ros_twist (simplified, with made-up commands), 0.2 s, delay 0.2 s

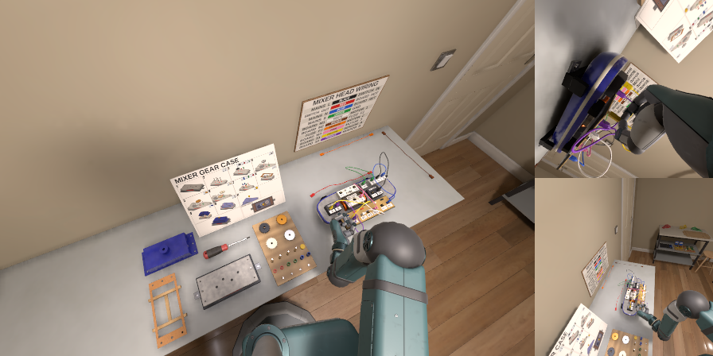R 324 506 126, 87 48 -11, -47 88 5, 0, tips 17 41 107, 19 51 108, 6 45 63. Base. Head 82 58. Camera -51 240 931, 7 52 -85, 99 -14 0

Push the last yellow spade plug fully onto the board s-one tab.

twist: {linear: {x: 0.002, y: 0.001, z: -0.015}, angular: {x: 0.00, y: 0.00, z: 0.00}}
gripper: {position: 0.000}
thumb: {thumb_x: 0.000, thumb_y: 0.000, thumb_z: 0.000}
index: {index_x: 0.000, index_y: 0.000, index_z: 0.000}
middle: {middle_x: 0.000, middle_y: 0.000, middle_z: 0.000}
cmd_vel: {linear: {x: 0.000, y: 0.000}, angular: {z: 0.00}}
head: {pan: 0.00, tilt: 0.00}
